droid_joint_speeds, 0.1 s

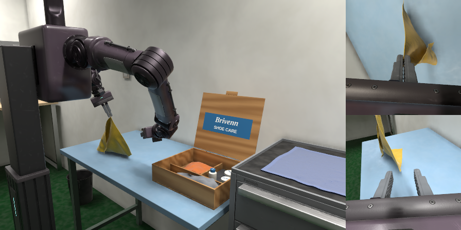R joints 10 83 -58 113 -6 35 -142, 360 -174 192, 26 90 -35, 96 -28 0, 39. L joints 64 56 -76 141 -83 -33 53, 352 134 242, 33 -15 -93, -84 39 -36, 2. Torso joints 859. Base. Camera -363 -1035 523, 71 68 -21, 69 -72 0

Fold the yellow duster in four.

[0.00, -0.03, -0.01, -0.03, -0.01, 0.00, -0.03, 0.64, 0.97, -0.37, -0.38, -0.33, -0.02, 0.92, 0.01, 1.00, 0.012, 0.000, 0.000, 0.00]
